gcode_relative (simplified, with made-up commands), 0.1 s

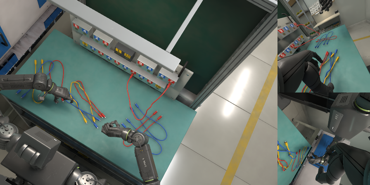R 388 -134 256, 53 75 -40, -82 58 0, 14, tips 14 21 90, 14 58 92, 5 37 62, -8 34 56, -18 32 50. L 392 148 134, -15 -16 -98, -50 87 -7, 41, tips 13 -3 99, 13 -77 99, 5 -36 62, -8 -34 56, -17 -33 50. Base. Camera 18 -312 1710, 38 8 -92, 49 -86 13

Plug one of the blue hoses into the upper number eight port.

T1 G91 G1 X0.0 Y0.0 Z0.0 A0.0 B0.0 C0.0 S14.5
T2 G91 G1 X8.4 Y6.3 Z-8.7 A0.5 B-0.1 C-2.5 S35.9
T2 M100 (thumb) 0.0 -4.0 -4.0
T2 M100 (index) 0.0 4.5 -4.0
